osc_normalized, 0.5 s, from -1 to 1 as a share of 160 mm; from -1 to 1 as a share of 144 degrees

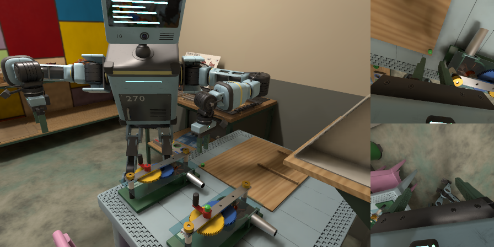R 393 -388 932, 1 0 -100, -81 -58 -1, 110. L 422 256 825, 0 0 -100, 68 -74 0, 32. Base. Camera 1263 96 1308, -91 9 -40, 9 100 2

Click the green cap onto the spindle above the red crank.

[0.000, 0.000, 0.000, 0.000, 0.000, 0.000, -1.00, -0.021, 0.035, -0.265, -0.001, 0.000, -0.001, 0.41, 0.000, 0.000, 0.000]
